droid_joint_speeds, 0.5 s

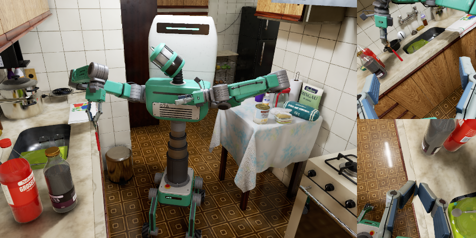R joints 124 46 87 94 91 84 45, 592 -289 1174, 56 5 -83, 7 -100 -1, 7. L joints 142 49 60 124 13 -22 93, 384 49 1205, 8 -97 -23, -98 -3 -21, 116. Torso joints 233. Base. Camera 1514 226 1675, -89 -13 -45, -15 99 2

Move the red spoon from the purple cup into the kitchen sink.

[0.00, 0.00, 0.00, 0.00, 0.00, 0.00, 0.00, 1.00, 0.00, 0.00, 0.00, 0.00, 0.00, 0.00, 0.00, 0.00, 0.000, 0.120, 0.010, -0.612]
